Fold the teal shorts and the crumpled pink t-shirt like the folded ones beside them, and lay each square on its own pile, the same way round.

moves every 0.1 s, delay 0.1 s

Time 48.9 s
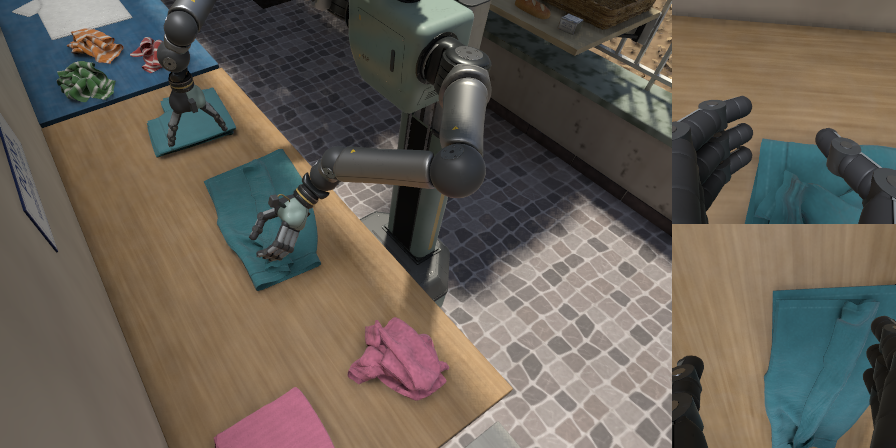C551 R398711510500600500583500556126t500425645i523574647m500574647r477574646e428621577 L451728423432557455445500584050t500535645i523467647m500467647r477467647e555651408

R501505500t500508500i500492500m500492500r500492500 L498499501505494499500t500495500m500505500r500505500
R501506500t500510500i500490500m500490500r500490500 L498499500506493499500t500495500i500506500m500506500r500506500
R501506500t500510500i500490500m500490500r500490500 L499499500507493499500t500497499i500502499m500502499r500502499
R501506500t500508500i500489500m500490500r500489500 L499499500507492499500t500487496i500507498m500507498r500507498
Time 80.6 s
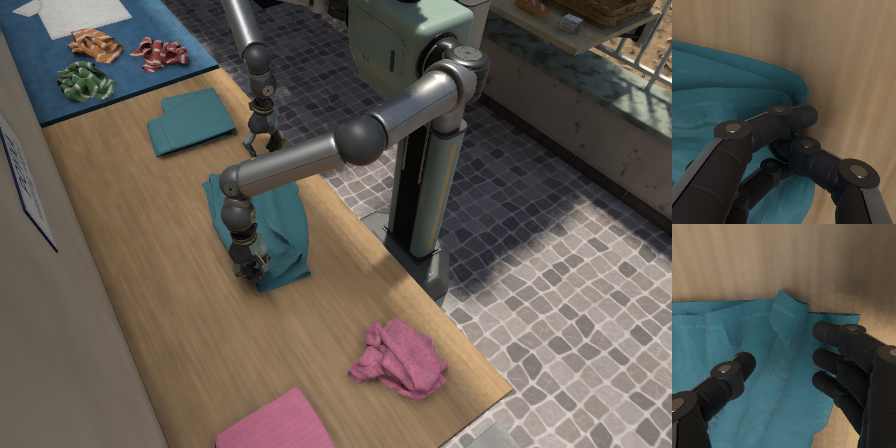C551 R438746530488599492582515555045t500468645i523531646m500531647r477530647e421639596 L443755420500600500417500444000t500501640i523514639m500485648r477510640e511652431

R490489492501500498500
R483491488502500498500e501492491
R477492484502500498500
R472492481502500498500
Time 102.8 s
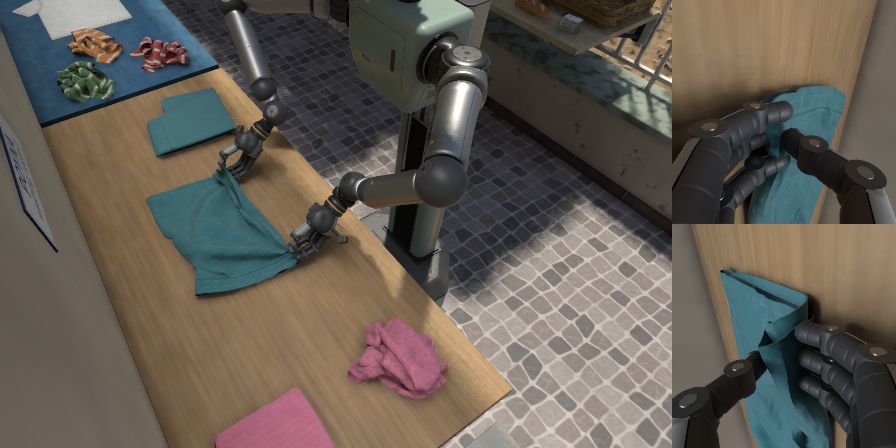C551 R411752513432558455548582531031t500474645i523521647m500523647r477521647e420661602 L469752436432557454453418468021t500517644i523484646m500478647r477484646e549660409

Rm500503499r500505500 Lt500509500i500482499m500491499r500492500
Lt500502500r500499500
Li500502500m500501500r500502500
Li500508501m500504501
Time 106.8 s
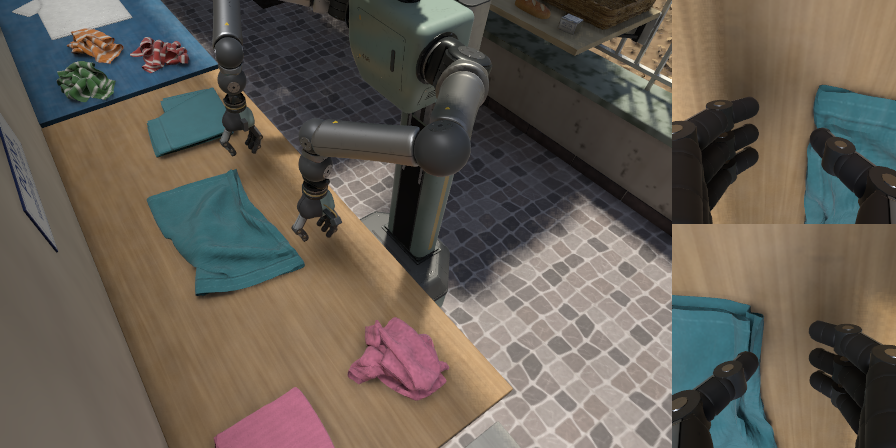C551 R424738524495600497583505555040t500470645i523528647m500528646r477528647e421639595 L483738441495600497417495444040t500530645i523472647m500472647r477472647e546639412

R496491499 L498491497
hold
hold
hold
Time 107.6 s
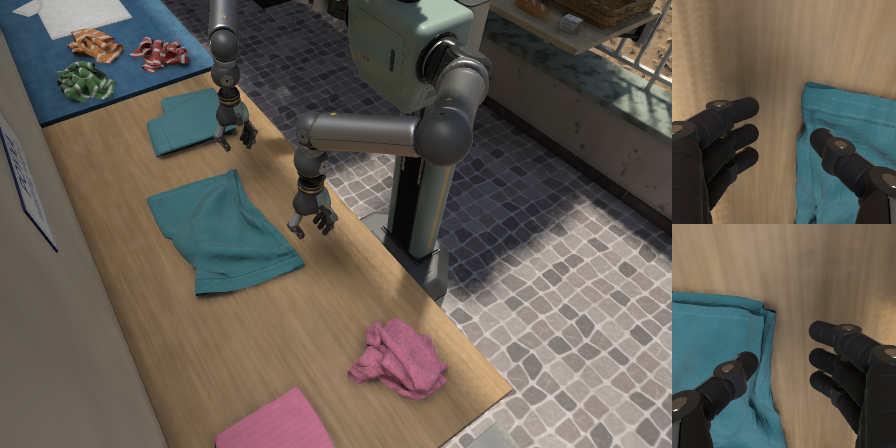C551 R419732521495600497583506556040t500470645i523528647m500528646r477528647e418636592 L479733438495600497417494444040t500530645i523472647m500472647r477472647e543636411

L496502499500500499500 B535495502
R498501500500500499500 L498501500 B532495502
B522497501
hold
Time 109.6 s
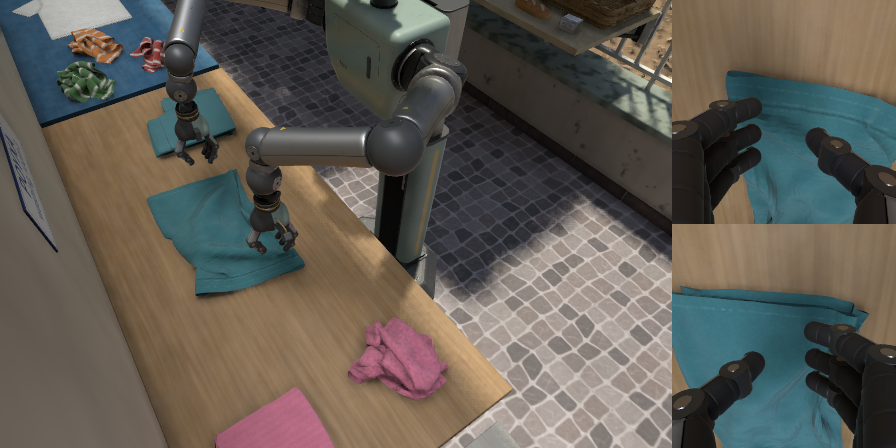C551 R394733507496600497583505556032t500475645i523525647m500525646r477525647e406636579 L456734427497600499413497450035t500527645i523474647m500474647r477475646e525636407

R470501483 L474501491500505499500r500499500
R469502483t500499500 L474501492500505499500m500500499
R470502483e504503470 L475502492500506499500i500500499
R471502483500500502500 L476503492500506499500
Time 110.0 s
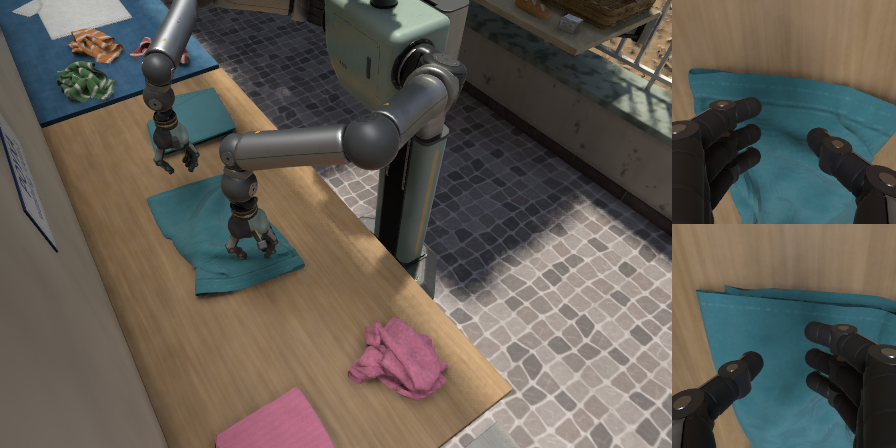C551 R381735499496600496583505556033t500474645i523525647m500525646r477525646e406638570 L444735423499600499410499457036t500528645i523474647m500474647r477474647e515637412

R472502484 L477503493500505500500
R475506486 L480506494500505500500
R477509488500500500500 L482510495500504500500
R480513491501500499500 L484513496500503500500
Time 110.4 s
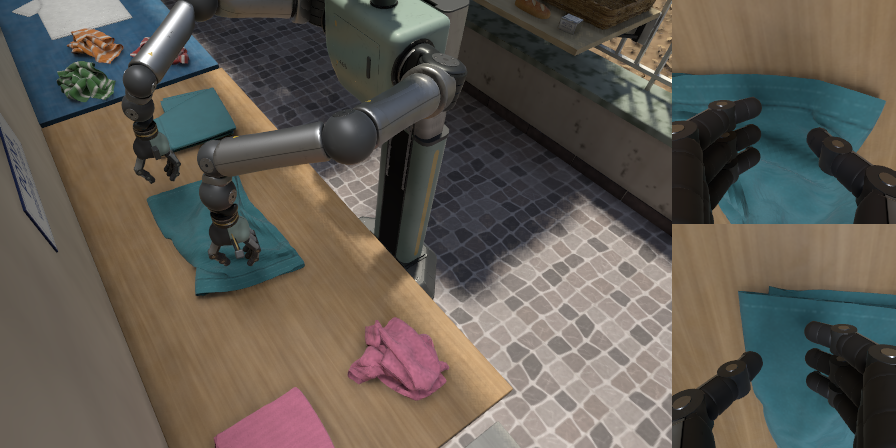C551 R369737492495600497583506556033t500473645i523525647m500525646r477525646e409641557 L434738419500600500407500464036t500528645i523474646m500474646r477474647e505639418

R483515492501500499500 L486514497500503501500
R487515493 L490513498500503501500
R490512495500500500500 L492510499500502500500
R495506498 L496506500499501500500
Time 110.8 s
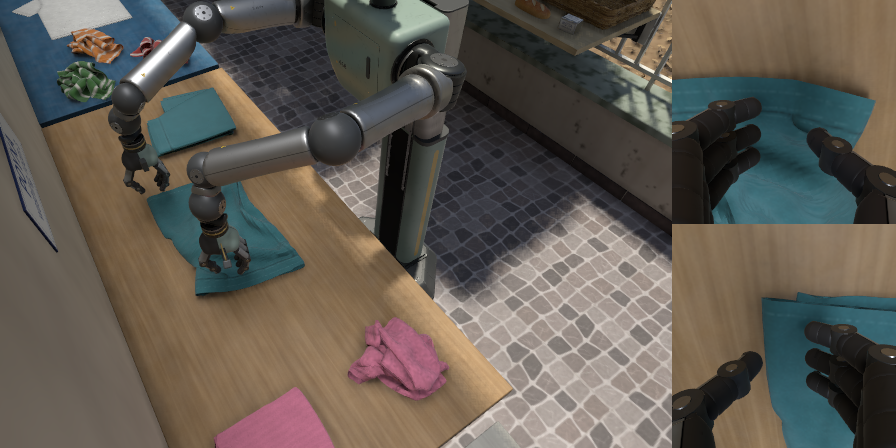C551 R361744488497600498583504556033t500473645i523525647m500525646r477525646e413649544 L428744418500600500405500468036t500528645i523474646m500474646r477474647e499643422

R500501500500500500500
R502499502
hold
Rt500498500i500502500m500502500r500501500
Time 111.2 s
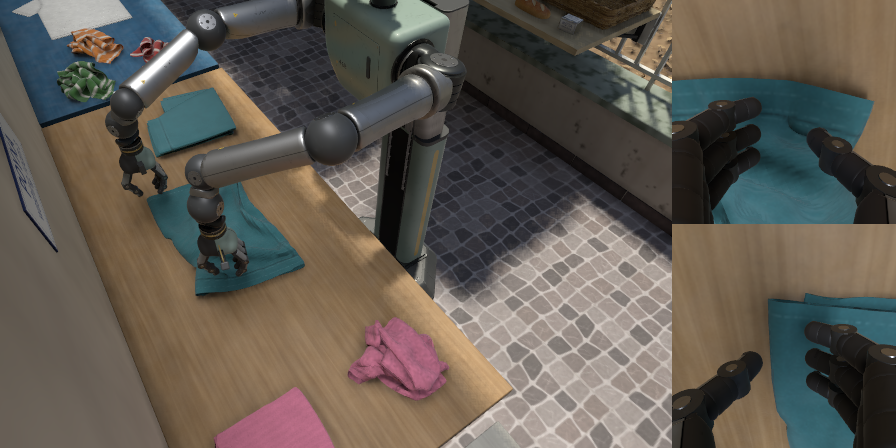C551 R360745487497600498583503556033t500473645i523525647m500525646r477525646e415652540 L427745418500600500405500469036t500528645i523474646m500474646r477474647e497645424

R502502502 L501502499
R502506503 L500505498500501500500
R503509503501500499500r500501500 L499507497
R503510503 L499509496500502500500
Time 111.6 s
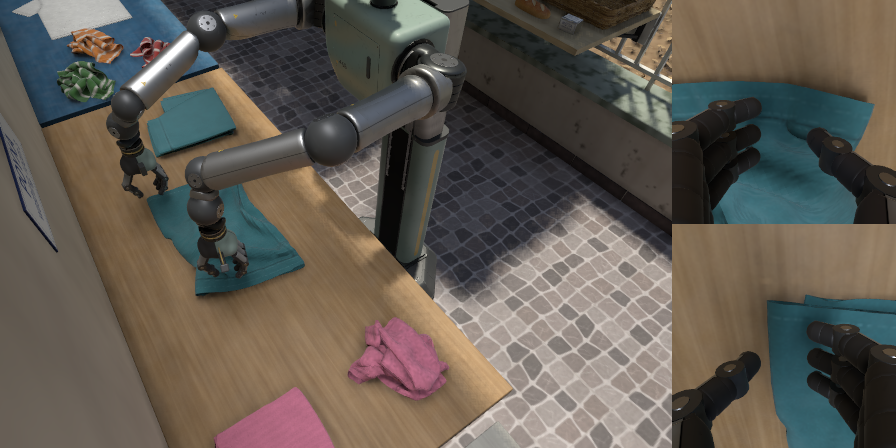C551 R360747487497600498583503556037t500472645i523527647m500526646r477526646e415653540 L427746417500600500405500470036t500528645i523474646m500474646r477474647e496646424

R503511503501500499500 L500511496
R503513503501500499500 L500511498500501500500
R503513502 L500511500500501500500
R502513503500500499500 L501512500
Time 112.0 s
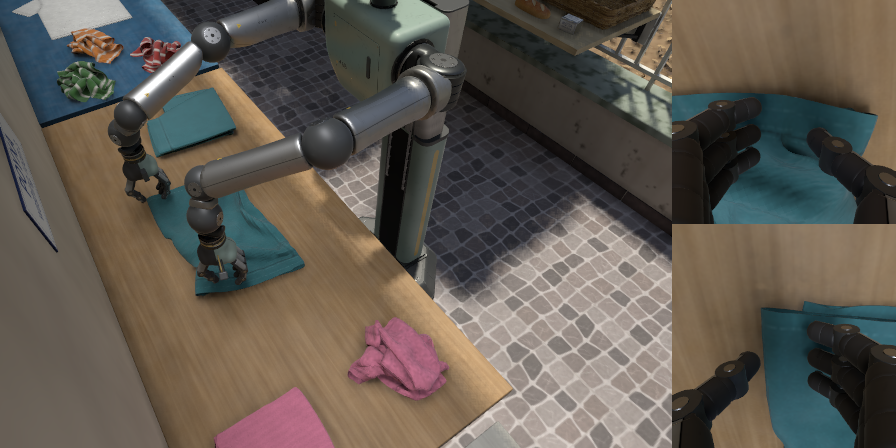C551 R360752488499600500583501556037t500472645i523527647m500527646r477526646e417658536 L426751415500600500404500472036t500528645i523474646m500474646r477474647e495649425

R502512503 L501511500
R503511502 L501510501
R503509502 L502509501
R503507503 L502507501
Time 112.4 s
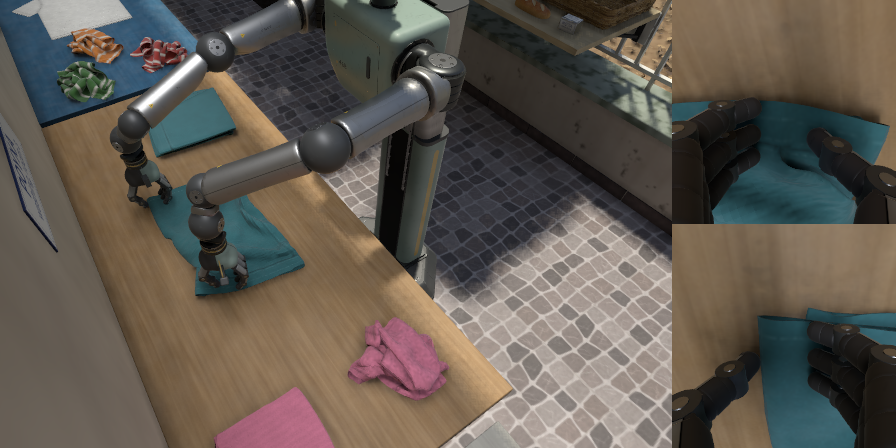C551 R360758488500600500583500556037t500472645i523527647m500527646r477526646e419664533 L426757415501600500404500472036t500528645i523474646m500474646r477474647e494652426

hold
R503502502 Lt500501500
hold
hold
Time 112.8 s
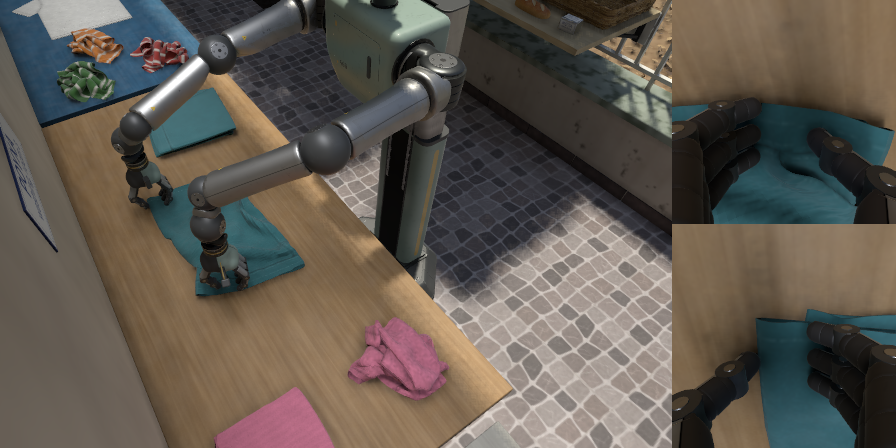C551 R360759488500600500583500556037t500472645i523526646m500526646r477526646e420665533 L426758415500600500404500472036t500528645i523474646m500474646r477474647e493654426

hold
Rt500502500i500499501m500499501r500499501 Lt500499500i500501500m500501500r500502500
Rt500506500i500496501m500496501r500496501 Lt500495500i500504500m500504500r500505500
Rt500509499i500492500m500492500r500492500 Lt500491500i500508500m500508500r500508500
Rt500511500i500489500m500490500r500489500 Lt500489500i500510500m500510500r500510500
Rr500492500
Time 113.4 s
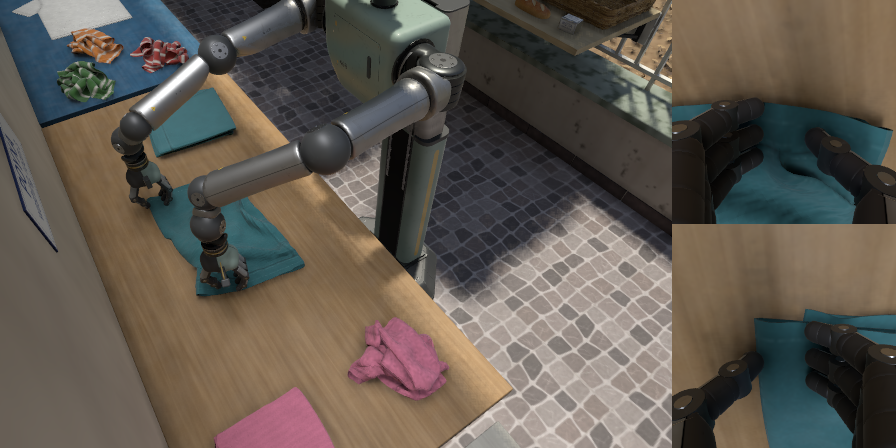C551 R360759488501600500583499556027t500477645i523522647m500522647r477522647e420665533 L426758415500600500404500472027t500523645i523479646m500479646r477479647e493654426

Rt500512496i500494498m500494498r500493498 Lt500488496i500506499m500506499r500507498
Rt500524488i500488495m500487495r500487495 Lt500476489i500512496m500512496r500513495
Rt500531482i500483493m500482493r500482493 Lt500469482i500517493m500517493r500517493
Rt500523486i500486495 Lt500476486
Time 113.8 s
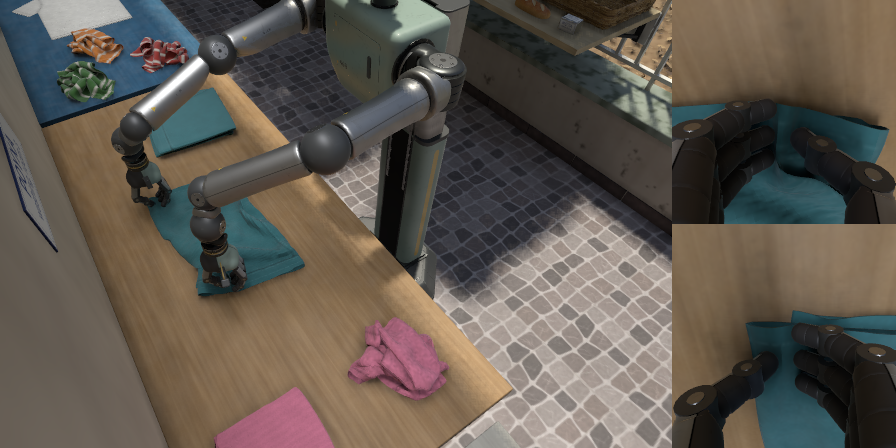C551 R360759488501600500583499556006t500490642i523513645m500513645r477513645e420665532 L426758415500600500404500472006t500511642i523487645m500487645r477488645e493654426

Rt500517490 Lt500483490i500508497m500514495r500509497
Rt500512494i500497500m500485495r500496499 Lt500488494i500502500m500515495r500503500
Rt500505499i500501502m500486496r500500501 Lt500492496i500498502m500514496r500500501
Rt500501501i500503503m500488497r500502502 Lt500496499i500496503m500513497r500498502
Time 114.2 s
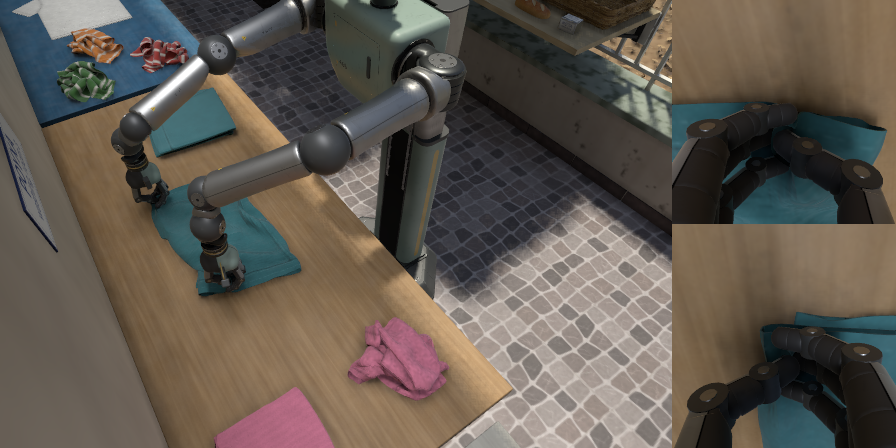C551 R360759487500600500583500556000t500502636i523501641m500514646r477501641e420665533 L426758415500600500404500472000t500501638i523500640m500485646r477499641e493654426

Rt500498502i500504503m500490497r500503502 Lt500499500i500495503m500511497r500497502
Rt500496504i500504503m500491498r500504503 Lt500501502i500495503m500509498r500496503
Rt500494504i500505502m500493498r500504502 Lt500503502i500496502m500507498r500496502
Rt500494504i500504502m500495499r500504502 Lt500504503i500496502r500496502
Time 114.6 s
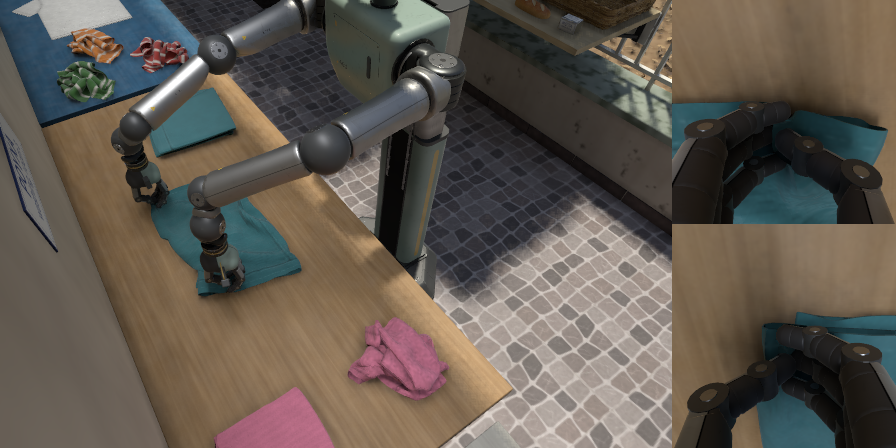C551 R360759488500600500583500556000t500499640i523504644m500511646r477504644e420665533 L426758415500600500404500472000t500503640i523495644m500486647r477496644e493654426

Rt500495503m500497500 Lt500505503
Ri500503502m500498500 Lm500505498
Rt500497502m500499500r500502501 Lt500504502i500498501m500503499r500498501
Rt500497502i500502501
hold
Lt500488494i500498501m500514493r500496501
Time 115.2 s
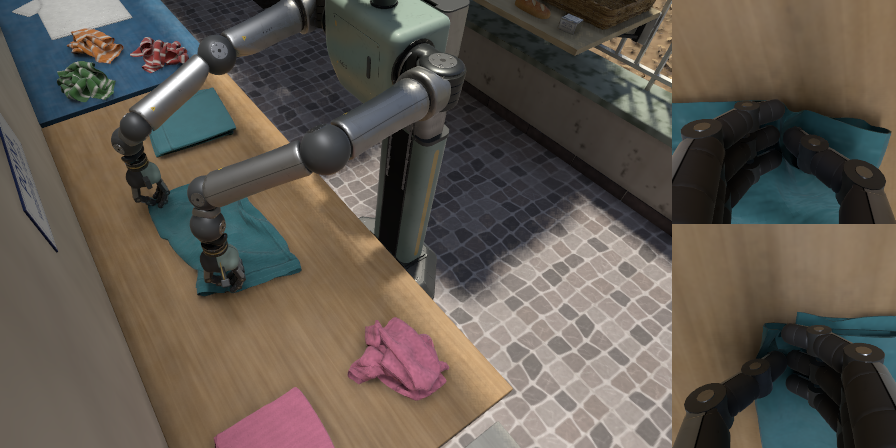C551 R360759488500600500583500556000t500493644i523508646m500509646r477507645e420665533 L426758415500600500404500472002t500509644i523491646m500489646r477492646e493654426

Rt500498501r500501501
hold
Lm500514493
Lt500489494
hold
hold
Lm500515493
Rt500498501
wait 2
Rt500511494i500504501m500488494r500504501
hold
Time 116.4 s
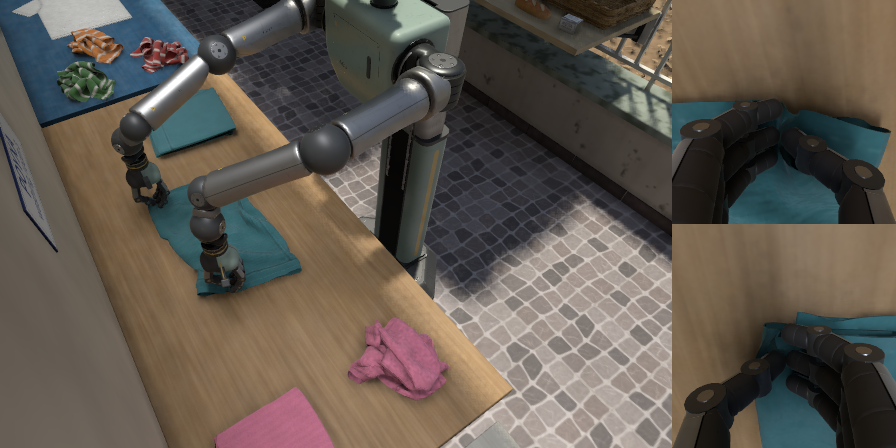C551 R360759488500600500583500556000t500493643i523508646m500508645r477508646e420665533 L426758415500600500404500472000t500507643i523489647m500489646r477489647e493654426

Rt500510494m500489494
Rm500489494
hold
Rm500488493
hold
hold
Rm500487493
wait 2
R504497503t500488503i500506501m500506502r500506501
R504494503501500499500t500485503i500511501m500510502r500511501
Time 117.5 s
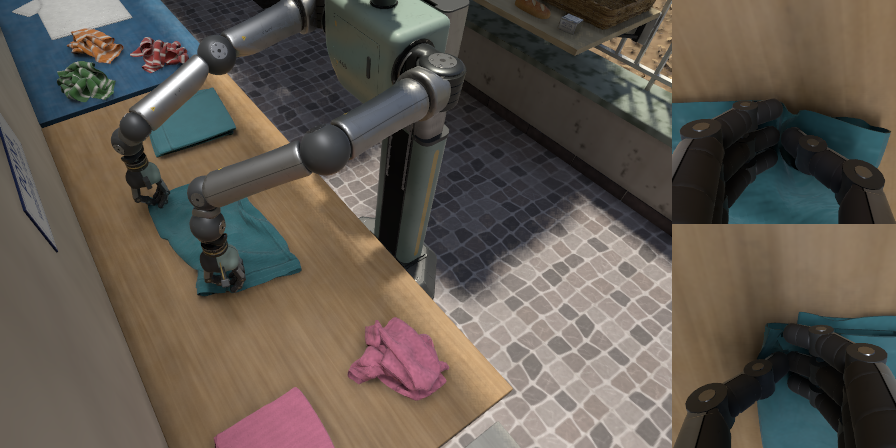C551 R360759488500600500583500556000t500496642i523509646m500508644r477509646e420665533 L426758415500600500404500472000t500507643i523489647m500489646r477489647e493654426

R503490502501500498500t500483503i500515501m500513503r500515501e506502493
R504488501501500498500t500484502i500513500m500513502r500512500e503497495
R504491502t500487501i500509500m500511501r500509500e501496499
Re501501498
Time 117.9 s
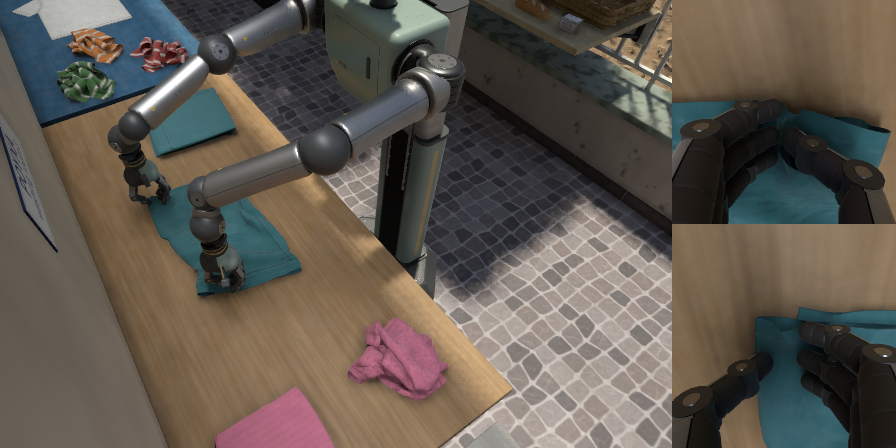C551 R360756487502600501583497556022t500480645i523522647m500520647r477522647e421664532 L426758415500600500404500472000t500507643i523489647m500489646r477489647e493654426

hold
hold
hold
hold
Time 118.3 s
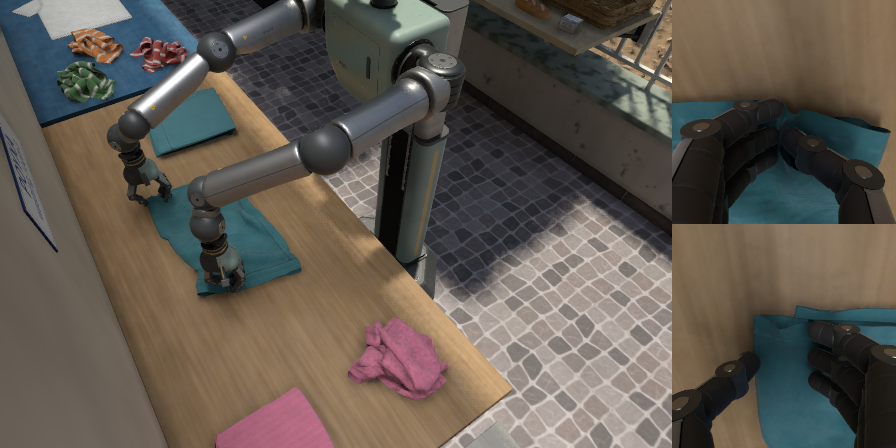C551 R360755487503600502583497556037t500472645i523527647m500527647r477527647e420663532 L426758415500600500404500472000t500507643i523489647m500489646r477489647e493654426

hold
hold
R504498503
R505498504
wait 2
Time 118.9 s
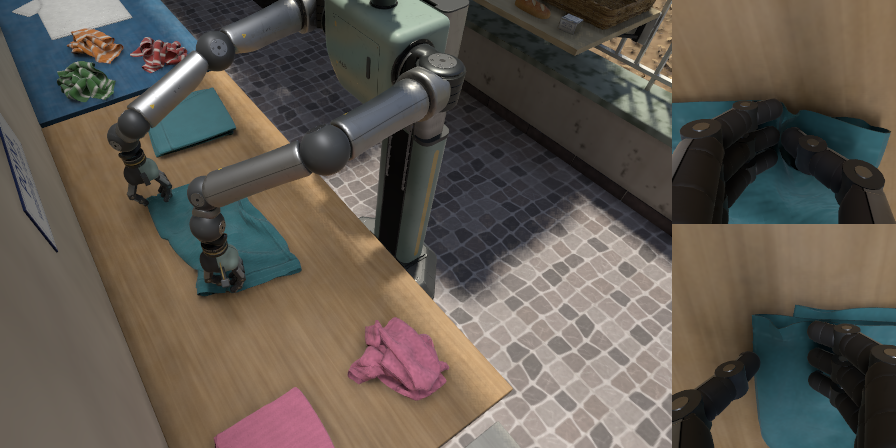C551 R361755488503600502583497556037t500472645i523527647m500527647r477527647e419662533 L426758415500600500404500472000t500507643i523489647m500489646r477489647e493654426

hold
R505500503t500498500i500502500m500502500r500502500
R508501504t500497500m500503500r500503500
R510502506i500502500
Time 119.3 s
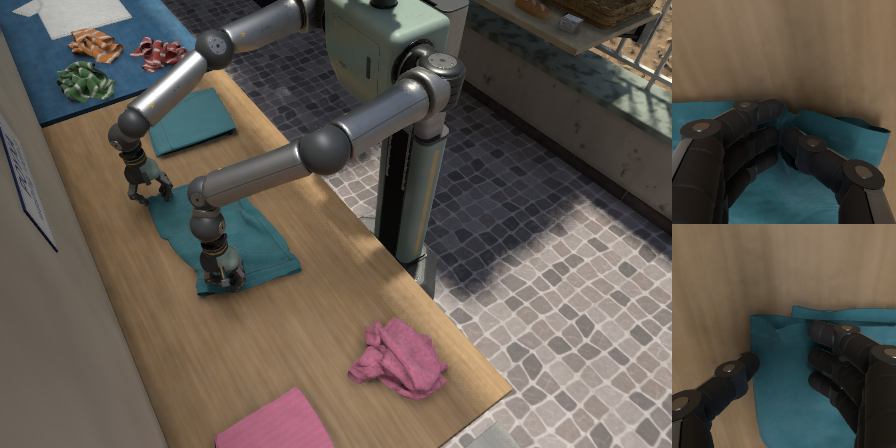C551 R362755488503600502583497556039t500471645i523528647m500528647r477528647e418661534 L426758415500600500404500472000t500507643i523489647m500489646r477489647e493654426

R510503506 L501499501
R507504504
R505506502
R503507502
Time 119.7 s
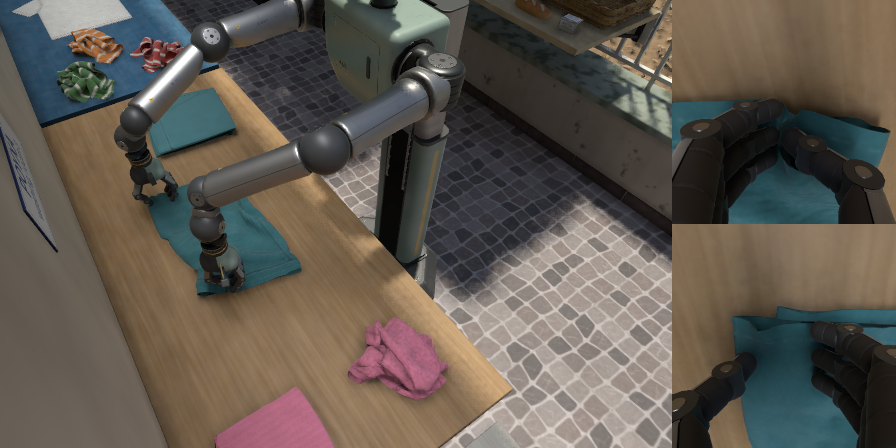C551 R364757489502600501583497556043t500469645i523529647m500530647r477530647e416659537 L426758415500600500404500472000t500507643i523489647m500489646r477489647e493654426

R502507502
R503508502
R503510502
R502510501500500500500
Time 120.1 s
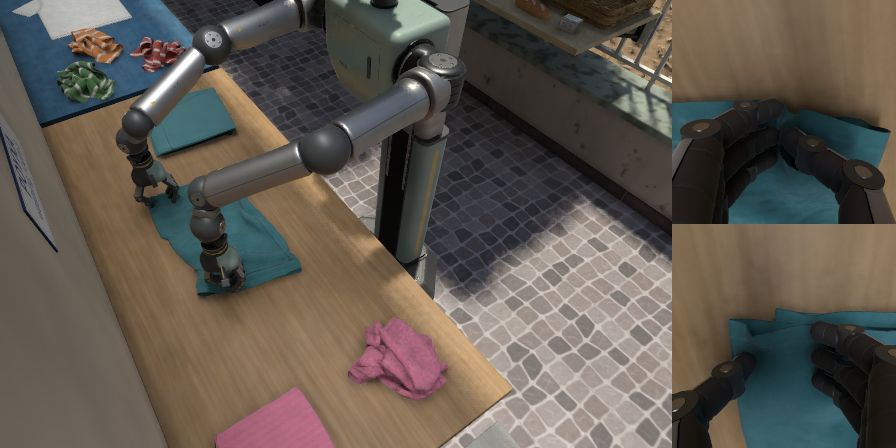C551 R364759489503600502583497556043t500469645i523529646m500529647r477529646e417661536 L426758415500600500404500472000t500507643i523489647m500489646r477489647e493654426

Ri500501501m500501500
hold
Ri500501501
Rt500502500i500500501m500499500r500499500
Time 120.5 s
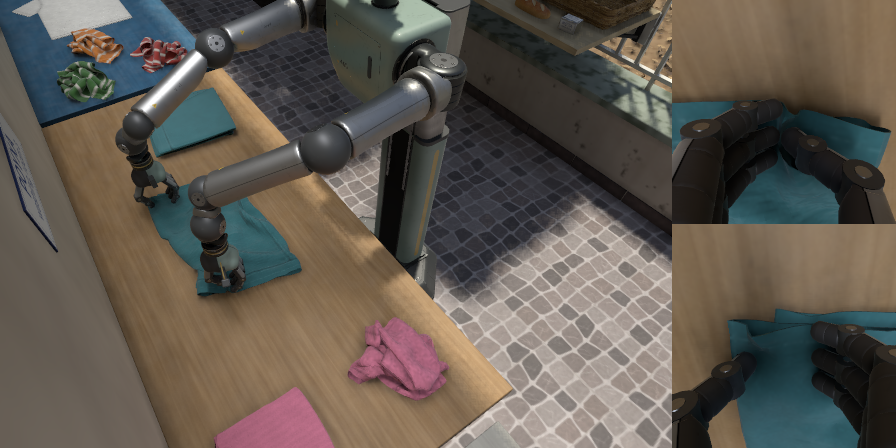C551 R364759489503600502583496556043t500469645i523529646m500530646r477530646e418662535 L426758415500600500404500472000t500507643i523489647m500489646r477489647e493654427

Rt500505500i500496501m500495500r500495500
Rt500509500i500492501m500492500r500492500
Rt500511500i500489501m500489501r500489501
Rt500512500i500501500m500489500r500489500
Rt500511500m500488500r500488500
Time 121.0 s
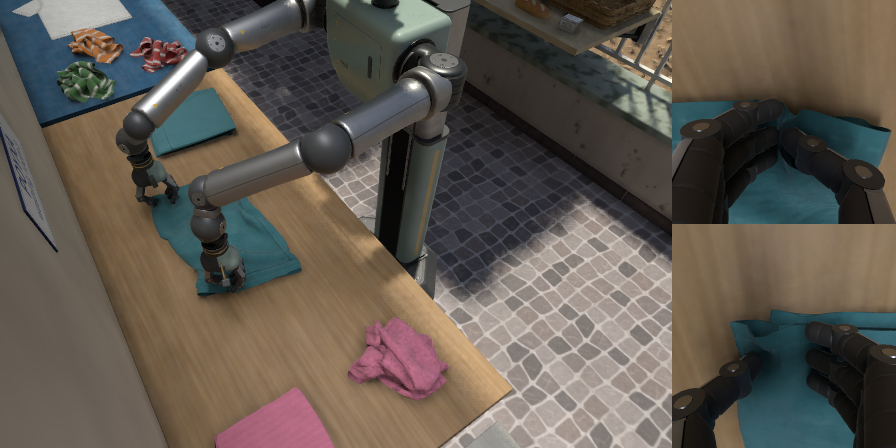C551 R365759489503600502583496556029t500477645i523524646m500524647r477524647e418662535 L427758415500600500404500472000t500507643i523489647m500489646r477489647e493654427

Rt500506498i500496500m500496499r500496499
Rt500517493i500487498m500490497r500490497
Rt500526485i500480495m500483494r500485494
Rt500526485i500481495m500483494r500484494
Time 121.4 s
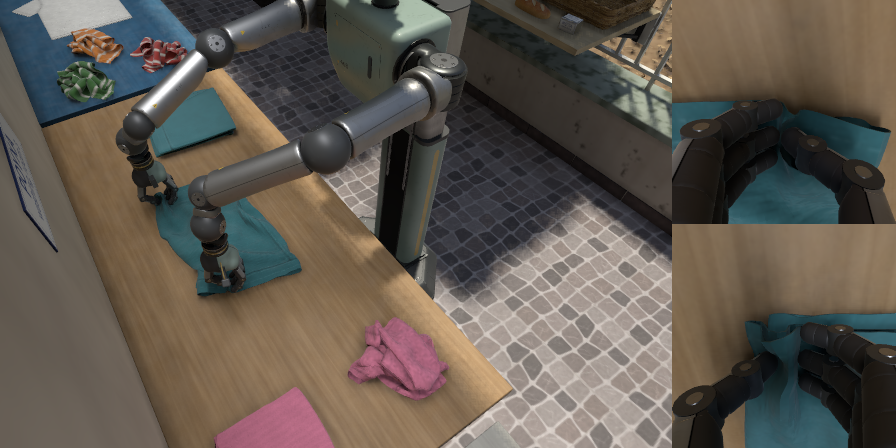C551 R365759489504600502583496556009t500489642i523518644m500517645r477516645e418662535 L426758415500600500404500472000t500507643i523489647m500489646r477489647e493654427

Rm500485495r500487496
Rt500516491i500491498
Rt500516491i500492498m500485496
Rr500493498
Rt500517491i500492498m500484496
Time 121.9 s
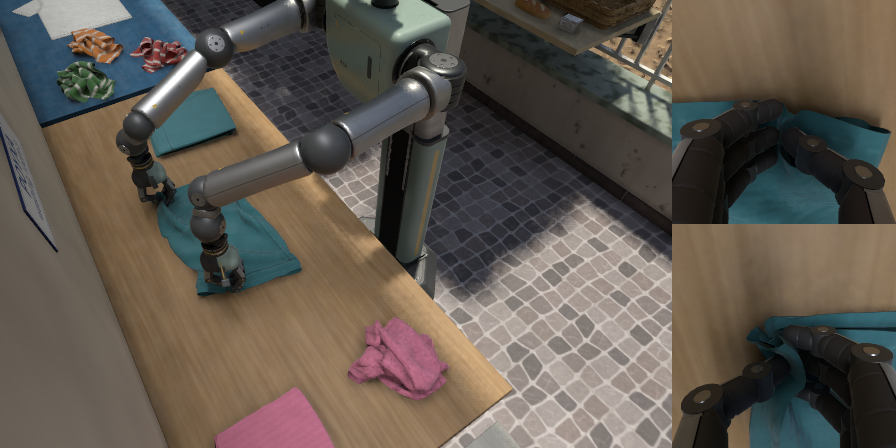C551 R364759489503600502583497556001t500496639i523508643m500515644r477507643e418662535 L426758415500600500404500472000t500507643i523489647m500489646r477489647e493654426

Rt500516491
hold
R502508503t500514492i500493498m500485496r500494498
Rt500513493i500494498m500486496r500495498
Rt500511495i500495499m500487497r500496499
Rt500510495i500496499m500488497r500497499
Rt500509496m500489497
Rt500508497i500497499m500489498r500498500
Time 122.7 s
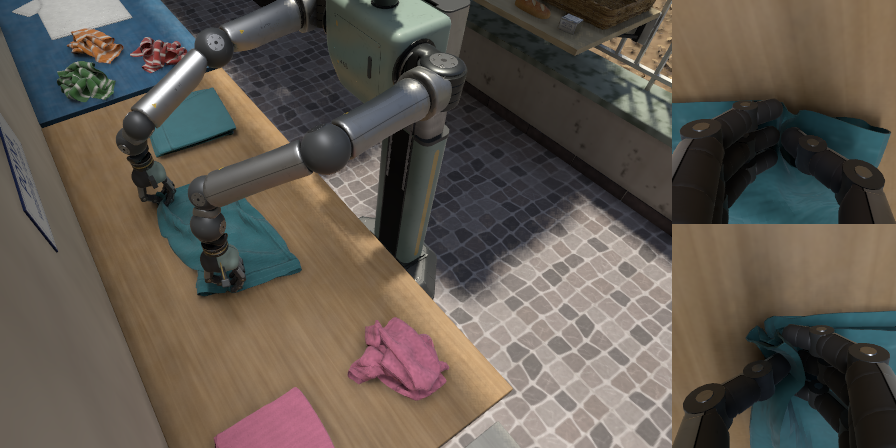C551 R364759489503600502583497556001t500496640i523508644m500515646r477507644e418662535 L426758415500600500404500472000t500507643i523489647m500489646r477489647e493654426

Rt500506498i500498500m500490498r500499500
Rt500505498m500491498
Rt500506498i500503503m500490499r500504503
Rt500508497m500483493
hold
Rm500483492
Rm500483492
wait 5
R504501504500500500500 L501493501
R505492505499500501500 L503487502
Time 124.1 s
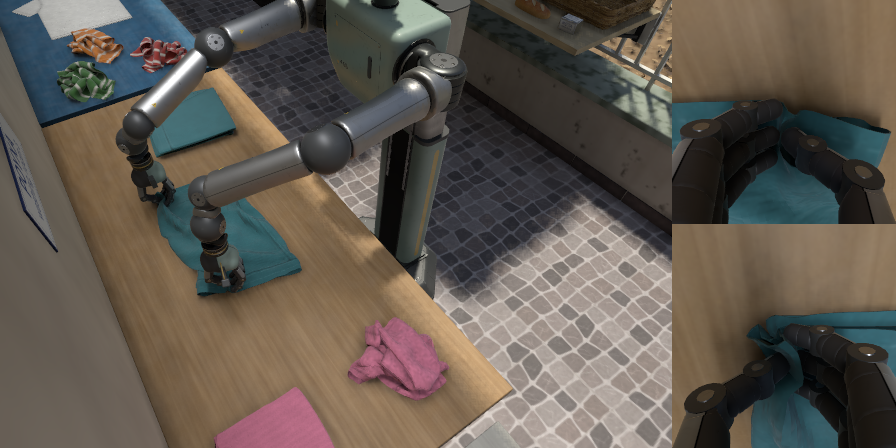C551 R364759489502600502583497556001t500496641i523509645m500514646r477509646e417661536 L426758415500600500404500472000t500507643i523489647m500489646r477489647e493653426

R506481506498500502500m500483492e487485521 L504481504e505485497
R508471506498500502500e488481523 L507478505
R511466507499500502500 L509475506
R513465508499500502500 L511474506500499500500
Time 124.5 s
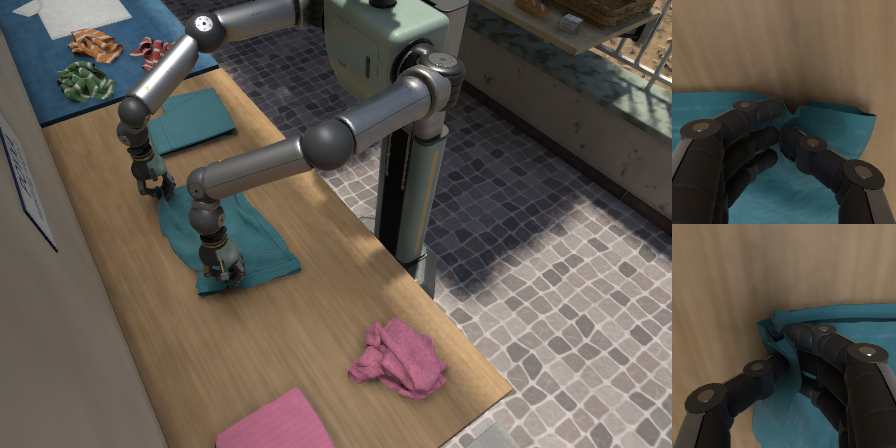C551 R366752490500600500583500556001t500496641i523511647m500514646r477511647e412654545 L427751416500600500404500472000t500507643i523489647m500489646r477489647e496648424

R515463510 L511472506500498500500
R519464512e496474522 L514472508501497500500
R523464515e498472523 L516472510501497500500
R526465517 L517473511500497500500
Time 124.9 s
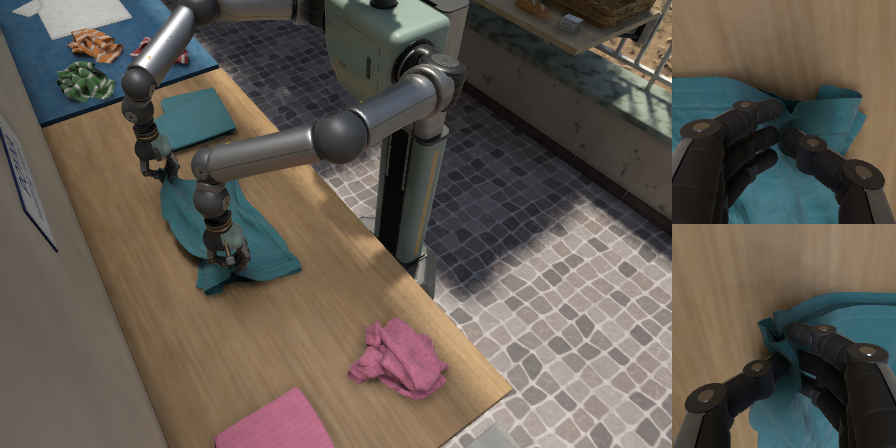C551 R372737494498600499583502556001t500496641i523512647m500514646r477511647e408642558 L432739419500600500405500469000t500507643i523489647m500489646r477489647e502640420

R527468517 L518475512500497500500
R527472517e503476522 L519477513500496500500e513485494
R527477517e505474519 L520482513500495499500e512487495
R528479517e504480520 L520484512500495499500e512490496
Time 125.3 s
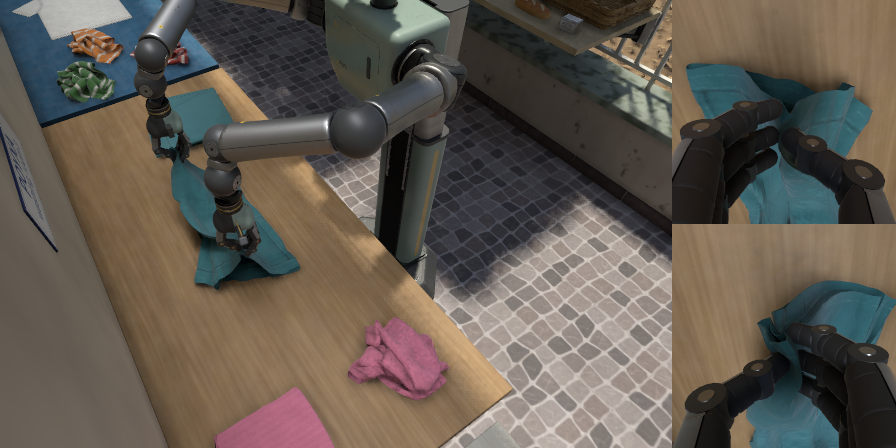C551 R383723501498600499583503556001t500496641i523512647m500514646r477511647e408631570 L439728424499600500407499465000t500507643i523489647m500489646r477489647e510633416

R527482517e503489519 L520487511500496500500e512489496
R525485515e504488516 L519489511501496500500e512486498
R521488513e506485512 L517491510501497500500
R518491511e505488509 L514493508500498500500
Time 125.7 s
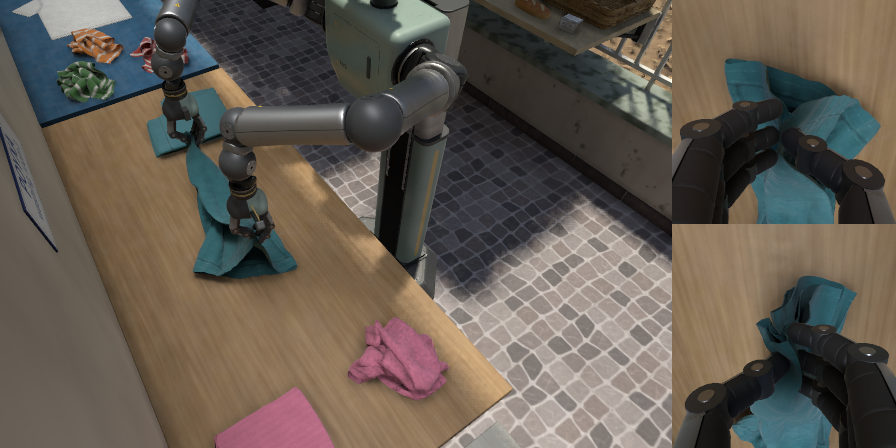C551 R394715509498600499583503556001t500496641i523512647m500514646r477511647e410623580 L447723429500600500409500458000t500507643i523489647m500489646r477489647e516627414

R511495507 L508496504500498499500
hold
L500500501
hold
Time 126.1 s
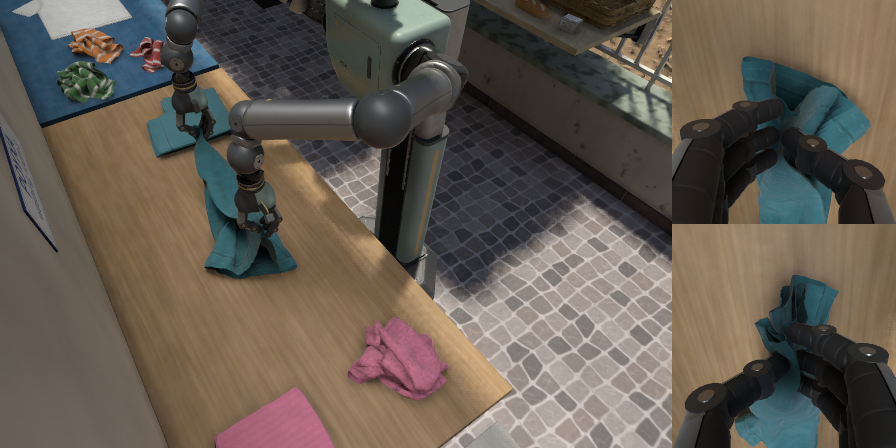C551 R398713512498600499583502556001t500496641i523512647m500514646r477511647e411620583 L451721431500600500410500456000t500507643i523489647m500489646r477489647e519626414

hold
hold
R501498500
R500499499
